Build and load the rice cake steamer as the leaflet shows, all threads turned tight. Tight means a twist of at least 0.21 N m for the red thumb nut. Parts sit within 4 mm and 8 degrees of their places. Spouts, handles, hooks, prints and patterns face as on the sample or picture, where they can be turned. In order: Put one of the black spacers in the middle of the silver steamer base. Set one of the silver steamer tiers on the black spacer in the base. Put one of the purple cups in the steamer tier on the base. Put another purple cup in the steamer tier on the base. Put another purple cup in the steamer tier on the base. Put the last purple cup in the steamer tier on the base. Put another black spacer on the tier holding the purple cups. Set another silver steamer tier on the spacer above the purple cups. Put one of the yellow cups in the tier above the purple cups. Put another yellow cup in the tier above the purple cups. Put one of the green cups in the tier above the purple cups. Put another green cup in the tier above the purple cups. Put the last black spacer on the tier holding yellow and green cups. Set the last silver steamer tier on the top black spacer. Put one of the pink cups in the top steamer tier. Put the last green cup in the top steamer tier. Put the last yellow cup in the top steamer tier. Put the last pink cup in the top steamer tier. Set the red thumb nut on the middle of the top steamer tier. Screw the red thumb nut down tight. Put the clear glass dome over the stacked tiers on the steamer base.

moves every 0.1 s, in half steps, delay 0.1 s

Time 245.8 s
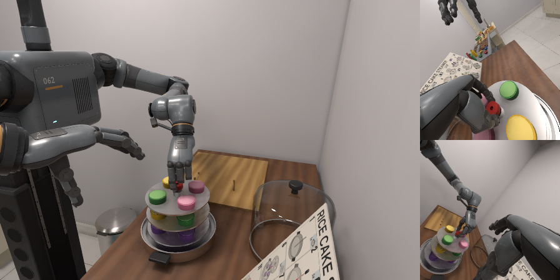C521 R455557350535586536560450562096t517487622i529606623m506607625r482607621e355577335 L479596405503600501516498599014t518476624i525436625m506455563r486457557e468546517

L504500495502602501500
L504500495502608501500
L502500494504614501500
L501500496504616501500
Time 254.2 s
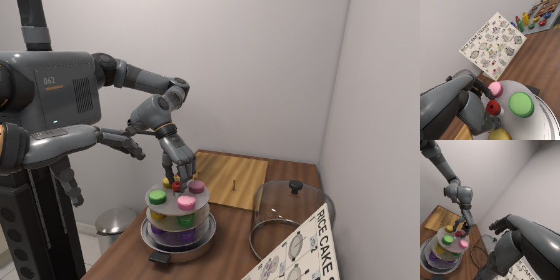C521 R455557350535587536560450562096t517487622i529606623m506607625r482607621e355577335 L479596407501600500413501549022t517480623i526427625m506457574r487460566e467552511

L497500500500416497500
L497500500501462498500
hold
L500500503503498500500
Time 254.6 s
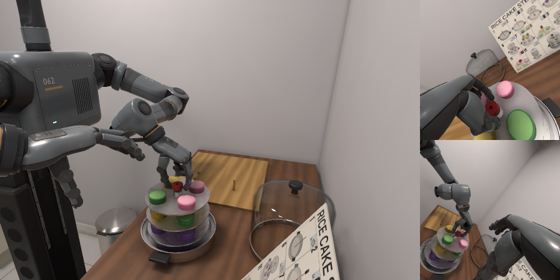C521 R455557350535586536560450562096t517487622i529606623m506607625r482607621e355577335 L478596407502600500401502513022t517480623i526427625m506457574r487460567e467557501

hold
L500500500
L500500500500500500500
L500500500
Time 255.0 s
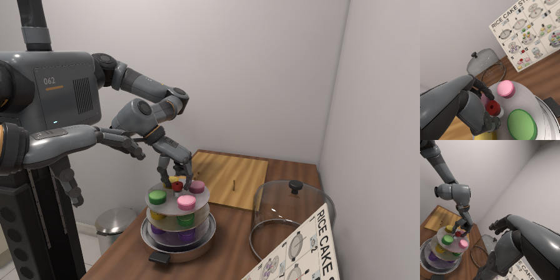C521 R455557350535587536560450562096t517487622i529606623m506607625r482607621e355577335 L478596407502600501401502512022t517480623i526427625m506457574r487460567e467557501

Lt500499500i500502500
Lt500495500i500505500
L500500500500502500500i500505500
L500500500500504500500t500496500i500506500
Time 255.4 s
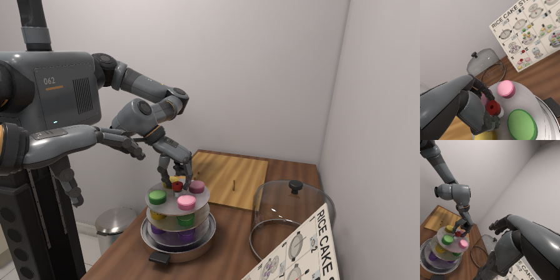C521 R455557350535587536560450562096t517487622i529606623m506607625r482607621e355577335 L479596407502600500401502513016t517477623i525431625m506457574r487460567e467557501

L500500500500506500500t500497500i500506500
L500500500500516500500t500501500i500502500
L500500500500528500500t500495499i499506498r500500499
L503500500502558501500t501488497i499512496m500500497r500500497e502470552
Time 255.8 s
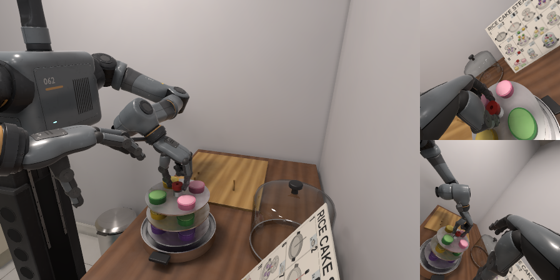C521 R455557350535587536560450562096t517487622i529606623m506607625r482607621e355577335 L479596407502600500403502525014t517476623i525434625m506457574r487460566e467556504

L501500498503594500500t501484496i499515495
L501498498503612500500m500500497r500500497
L503498500502618501500i499515495m500500497r500500497e500436561
L503498500502608501500m500500497r500500497e508422534
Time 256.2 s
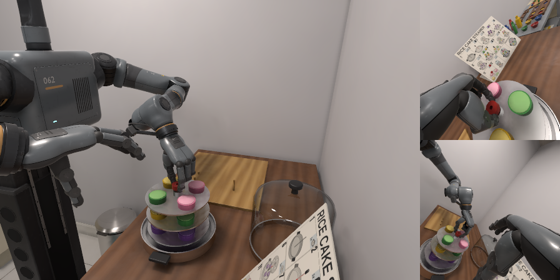C521 R455557350535586536560450562096t517487622i529606623m506607625r482607621e355577335 L479597406503600501449500586012t516474623i525435625m506457570r487460562e467545519

L503498500502594501500m500500497r500500497
L503498500502586501500m500500497r500500497
L503498500502582501500
L504500498503582503500m500500497r500499498
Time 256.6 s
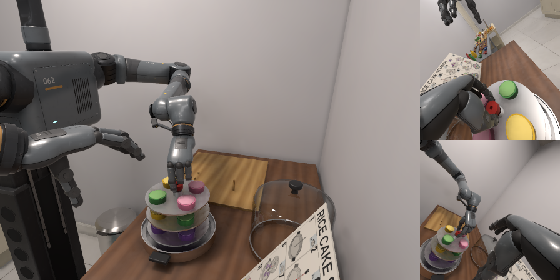C521 R455557350535586536560450562096t517487622i529606623m506607625r482607621e355577335 L479597406503600501514499599012t516474623i525435625m506457567r487460559e470532517

L503500497503586503500e516498445
L501498498504598501500
L501498498504608501500m500499499r500499499
L500498497503614503500e509516396
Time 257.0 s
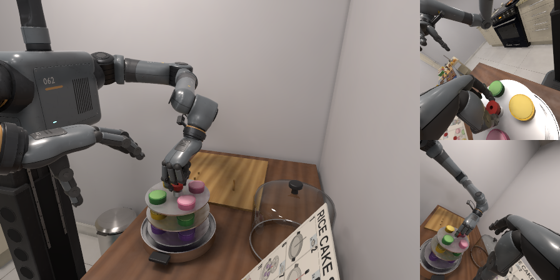C521 R455557350535587536560450562096t517487622i529606623m506607625r482607621e355577335 L479597406503600501569497573012t516474623i525434625m506456565r487459557e472533508

L498498499504618501500
L497498500504618501500
L497498500504610501500e489492394
L498498499503570500500
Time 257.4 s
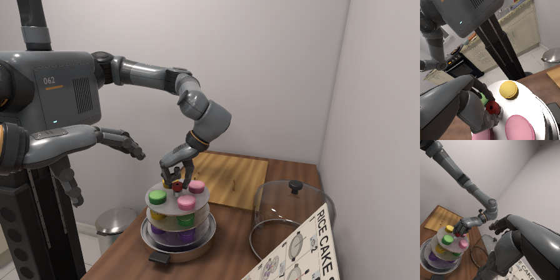C521 R455557350535587536560450563096t517487622i529606623m506607625r482607621e355577335 L478597406502600499600498495013t516474623i525435625m506456564r487458557e473536485

hold
L498498499501504498500
hold
Lt502489498i499512497
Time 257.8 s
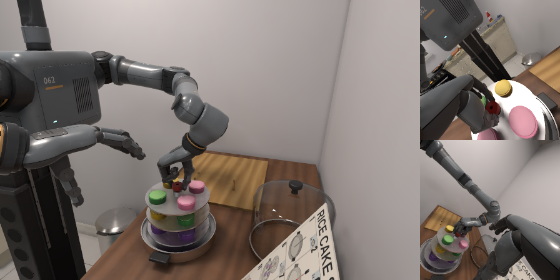C521 R455557350535587536560450563096t517487622i529606623m506607625r482607621e355577335 L478597406502600500597498474013t516474623i525435625m506456564r487458557e471535477

L498498499501496498500t501496499i500504499
L500498500501492498500t500501500i500499500
L500498500500480500500t500501500i500499500
L501498498499462502500t500502500i500498500
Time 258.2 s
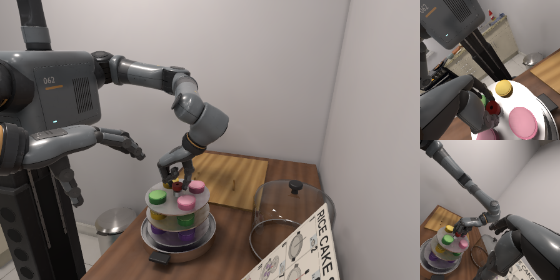C521 R455557350535587536560450562096t517487622i529606623m506607625r482607621e355577335 L478596406503600501598498479015t516476623i525433625m506456564r487458557e472535478

L503500500497430500500t500502500i500498500
L503500503497400497500t500504500i500495500m500500502r500501502e510496594
L505500504497388497500i500496500m500501506r500501505
L505500504497386500500m500501507r500501505
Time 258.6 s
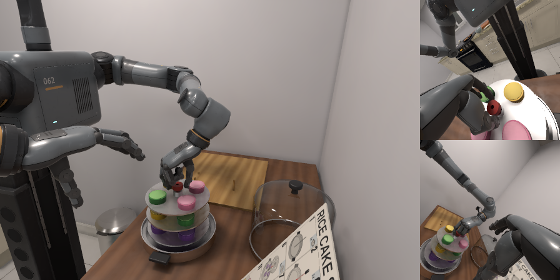C521 R455557350535586536560450562096t517487622i529606623m506607625r482607621e355577335 L479596405504600501588496547021t516479623i526428625m506456566r487459559e474534496

L502500504496392502500t501501500m500500506r500501506e491476596
L500500503496402499500m500500505r500501505
L502500501496408499500
Re500502500 L499500502496414499500m500500502r500500502e486488549
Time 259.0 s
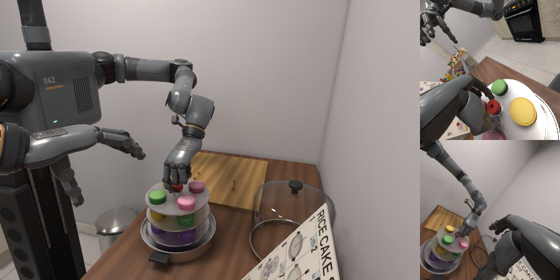C521 R455557350535586536560450562096t517487622i529606623m506607625r482607621e355577335 L480597406503600502531498595022t517480623i526427625m506457574r487460566e471529513

L497500503496420499500
L497500503496420499500
L499500502496416499500
L499500502496412499500
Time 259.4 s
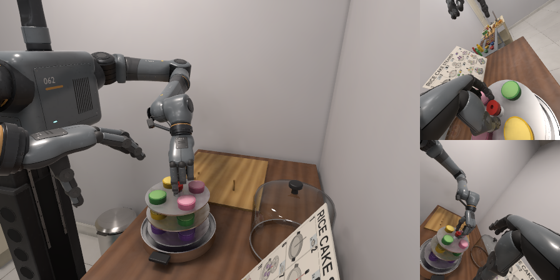C521 R455557350535587536560450562096t517487622i529606623m506607625r482607621e355577335 L479596407502600501470500595022t517480623i526427625m506457574r487460566e469534519

L497500500498402499500
L497500500498390499500
L497500500497384497500
L497500500497388497500e505548409
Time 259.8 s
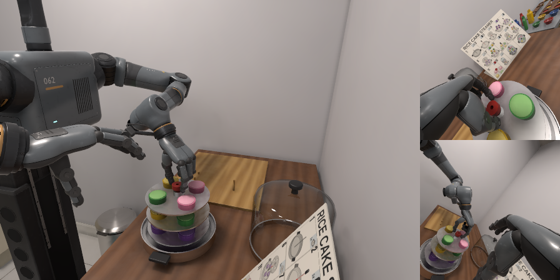C521 R455557350535587536560450563096t517487622i529606623m506607625r482607621e355577335 L479596407502600500416501555022t517480623i526427625m506457574r487460566e469544514

L497500500498426499500
L497500500501470498500
L499502502503492500500
L500500503
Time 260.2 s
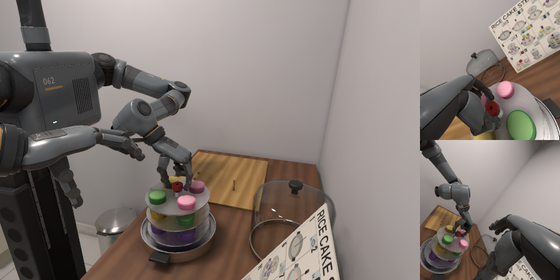C521 R455557350535587536560450562096t517487622i529606623m506607625r482607621e355577335 L478596407502600500401502512022t517480623i526427625m506457574r487460566e469551501

hold
hold
hold
L500500503t500496500i500506500
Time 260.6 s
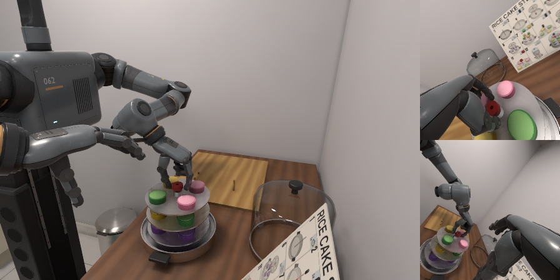C521 R455557350535587536560450562096t517487622i529606623m506607625r482607621e355577335 L479596407502600500401502512022t517480623i526427625m506457574r487460566e469551501

L500500506500502500500
L500500503500504500500t500496500i500506500
L500500500500508500500t500497501i500506500
L500498500500520500500t500497500i500501499
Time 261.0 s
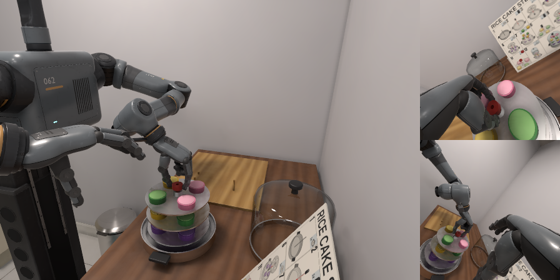C521 R455557350535587536560450562096t517487622i529606623m506607625r482607621e355577335 L479596407502600500401502515016t517476623i525432625m506457574r487460566e469551501

L500500500502536501500t500499500i500504499
L502500501502570501500t500493498i499510497m500500499r500500499e498466560
L503500500503602500500t501488497i499516496m500500497r500500497
L502500501503614500500t501485496i499516495
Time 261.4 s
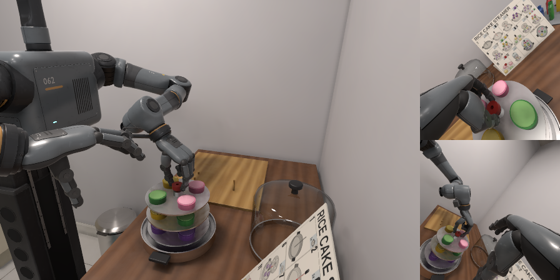C521 R455557350535586536560450562096t517487622i529606623m506607625r482607621e355577335 L479596407503600501421501561013t517475623i525435625m506456573r487460565e469544513

L502500501502614501500t501485496i499516495m500500497r500500497e496434550
L500500500502602501500i499517495m500500497r500500497e504418522
L502498501502586501500m500500497r500500497
L502500501503578503500m500500497r500500497
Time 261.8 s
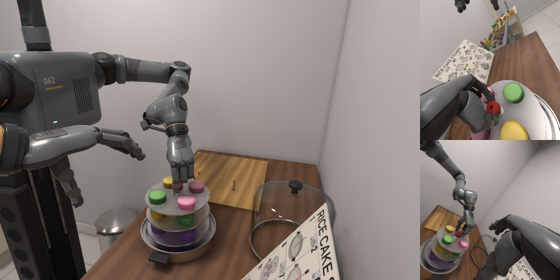C521 R455557350535586536560450562096t517487622i529606623m506607625r482607621e355577335 L479597406503600501479500598012t516474623i525434625m506456570r487460562e469533519

L503500503503576503500
L503500503502576501500m500500497r500499497
L502500501503578503500
L502500501504590501500e513526442
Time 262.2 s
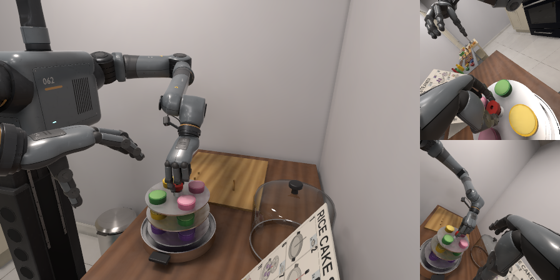C521 R455557350535586536560450562096t517487622i529606623m506607625r482607621e355577335 L479596406503600500535499594012t516474623i525434625m506456566r487459558e471525514

L500500500504604501500m500499498r500499499
L499500502504614501500
L499500502504618501500e504514389
L497500503506618500500
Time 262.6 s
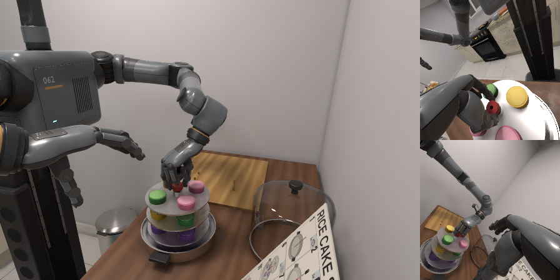C521 R455557350535587536560450562096t517487622i529606623m506607625r482607621e355577335 L478597406502600499595498530012t516474623i525434625m506455564r487458557e474532492

L497500503506616500500
L497498503506578500500
L500498503503530500500t504488497i499515495r500499499
Lt503492499i499510497m500500499
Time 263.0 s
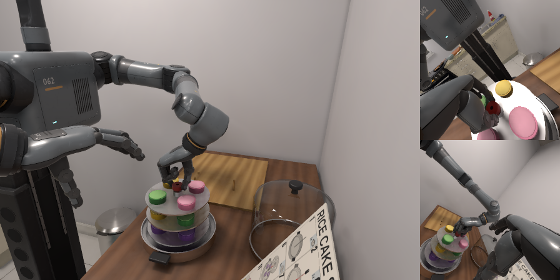C521 R455557350535586536560450562096t517487622i529606623m506607625r482607621e355577335 L478597406502600500597498474013t516474623i525435625m506455564r486458557e472533478

Lt503493499i499509498
Lt503493499i499508498
L502500501501496498500t501497499i499503499
L500500500501492498500t500500499i500500499m500500501
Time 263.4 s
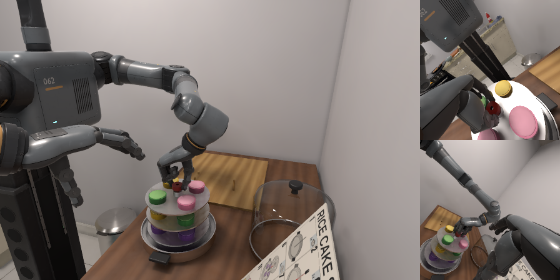C521 R455557350535586536560450562096t517487622i529606623m506607625r482607621e355577335 L478596406502600500596498474014t516475624i525435625m506455563r486457556e472533477

L502500501498482499500t500501500i500499500e504492514
L502500501498468499500t500501500i500499500
L502500501498436499500t500502500i500498500
L503500500497404500500t500504500i500496500r500500501e510500586
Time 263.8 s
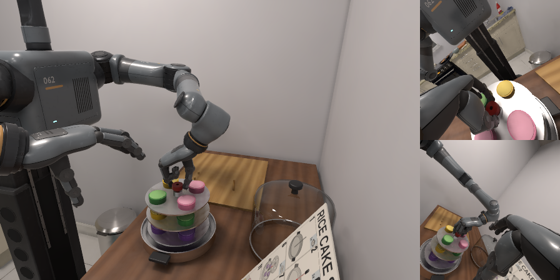C521 R455557350535586536560450562096t517487622i529606623m506607625r482607621e355577335 L478597406503600501600497502017t515477623i525432625m506455564r486457556e473533484

L504500501496388499500t501505500i501493500m500501505r500501505
L503500503496384499500t501502500m500501507r500503506e498478608
L502498504494392500500i500498499m500501507r500502507
L502496501494402500500i500501500m500500506r500501505e491458574
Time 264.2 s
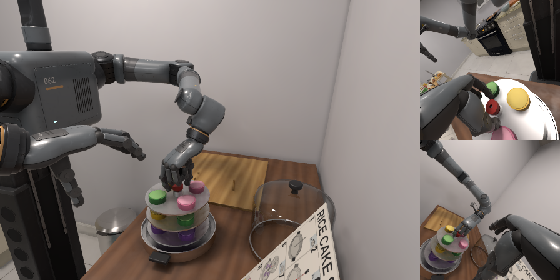C521 R455557350535587536560450562096t517487622i529606623m506607625r482607621e355577335 L479597406503600501565497576023t516481623i526426625m506457571r487460562e473529505

L500500500497410500500r500500504e488442553
L500500500497420500500
L496500502496426499500e488490540
L497498503496428499500m500500501
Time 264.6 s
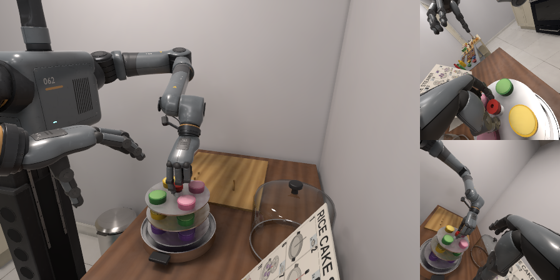C521 R455557350535586536560450562096t517487622i529606623m506607625r482607621e355577335 L480597406503600502509498600022t516481623i526427625m506456574r487460566e471520515

L497500503496426499500
L497502503496420499500
L499500502496414499500
L498498499496400499500
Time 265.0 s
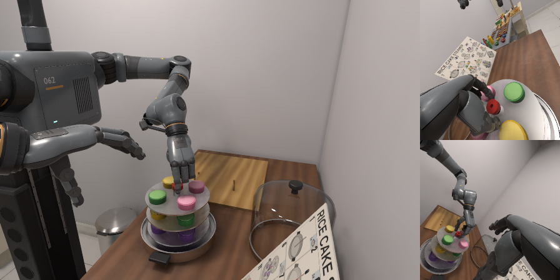C521 R455557350535587536560450562096t517487622i529606623m506607625r482607621e355577335 L479597407502600501451500587022t516481623i526427625m506457575r487460566e470531518

L498500499497388500500
L497500500497384500500e512550420
L497500500498394499500
L497500500500434497500
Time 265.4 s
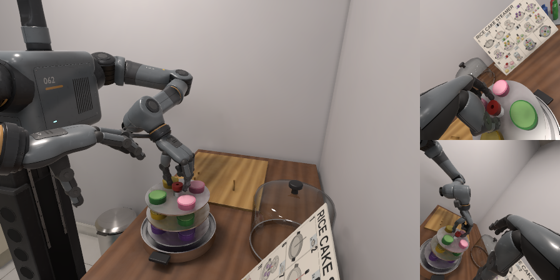C521 R455557350535587536560450563096t517487622i529606623m506607625r482607621e355577335 L479596407501600499403502523022t516481623i526427625m506457575r487460566e471543504

L499500502501476498500
hold
hold
L499500502501500498500
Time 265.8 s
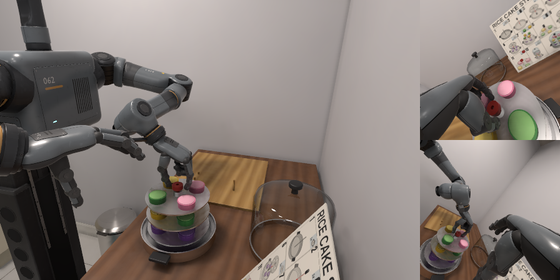C521 R455557350535587536560450562096t517487622i529606623m506607625r482607621e355577335 L479596408502600500401502512022t516481623i526427625m506457575r487460566e471544501

L498500499
hold
hold
L498500499t500498501i499504500
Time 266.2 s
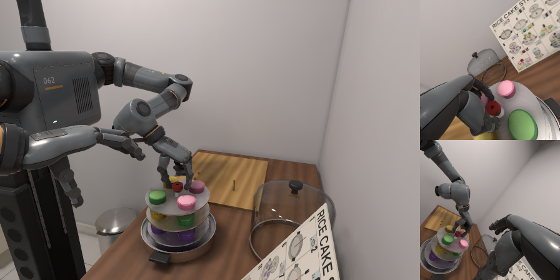C521 R455557350535586536560450562096t517487622i529606623m506607625r482607621e355577335 L479596407503600500401503512022t516481623i526427625m506457575r487460566e471544501

L497500497500502500500t500496501i499506500
L498500499500504500500t500495500i499506500
L498500499500508500500t500494500i499506500
L500500500502520501500t500494500i500501500
